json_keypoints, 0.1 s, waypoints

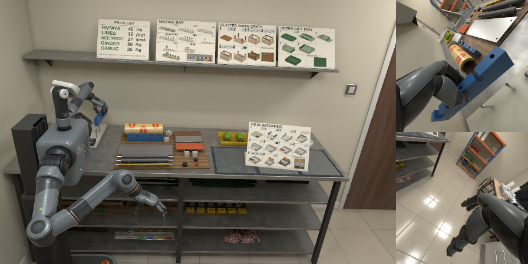R 490 -302 187, 0 0 -100, 100 -1 0, 96, tips 17 -13 122, 29 106 123, 6 107 125, -18 107 121. L 14 825 183, 2 23 -97, -100 6 0, 18, tips 17 -29 124, 25 -63 125, 6 -63 124, -14 -63 121. Base. Camera 604 -1411 1131, 6 90 -43, 100 -4 6
{"right": {"points": [489.8, -301.8, 307.4, 431.6, -301.9, 187.5, 547.6, -302.9, 187.3], "thumb": [16.8, -12.7, 121.9], "index": [29.1, 106.0, 123.5], "middle": [5.6, 107.0, 124.6], "ring": [-18.0, 106.8, 121.1]}, "left": {"points": [11.9, 796.7, 299.5, -4.9, 825.8, 182.7, 32.8, 823.3, 182.8], "thumb": [16.5, -28.7, 123.8], "index": [24.9, -62.7, 125.4], "middle": [5.6, -63.3, 124.2], "ring": [-14.0, -63.0, 120.8]}, "base": [0.0, 0.0, 0.000]}

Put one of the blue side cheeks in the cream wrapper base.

{"right": {"points": [490.0, -302.3, 307.5, 431.7, -303.0, 187.6, 547.7, -302.9, 187.3]}, "left": {"points": [-9.6, 822.5, 275.1, -22.5, 851.5, 158.9, 0.7, 851.7, 158.6], "thumb": [20.7, -64.0, 109.1], "index": [22.9, -41.1, 116.9], "middle": [5.6, -54.5, 120.4], "ring": [-14.0, -57.7, 119.4]}}
